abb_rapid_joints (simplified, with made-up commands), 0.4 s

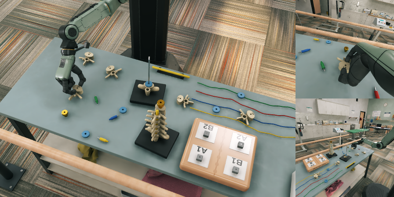R joints 29 21 69 31 -55 -10, 697 -193 37, 18 38 -91, 93 -36 3, 14, tips 22 32 129, 23 79 131, 8 52 82, -14 49 74. Torso joints 702. Base. Camera 1452 271 1097, -58 -10 -81, -18 98 1
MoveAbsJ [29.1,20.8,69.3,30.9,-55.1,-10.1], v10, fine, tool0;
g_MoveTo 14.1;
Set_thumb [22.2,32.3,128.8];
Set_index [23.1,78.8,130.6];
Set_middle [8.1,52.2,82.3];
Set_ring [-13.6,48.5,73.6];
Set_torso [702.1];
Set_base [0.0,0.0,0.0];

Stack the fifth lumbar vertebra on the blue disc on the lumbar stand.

MoveAbsJ [24.8,16.1,86.6,26.7,-65.5,-1.5], v300, fine, tool0;
g_MoveTo 0.0;
Set_thumb [23.6,43.0,124.7];
Set_index [24.9,67.5,126.0];
Set_middle [8.2,52.8,77.0];
Set_ring [-13.6,49.9,69.2];
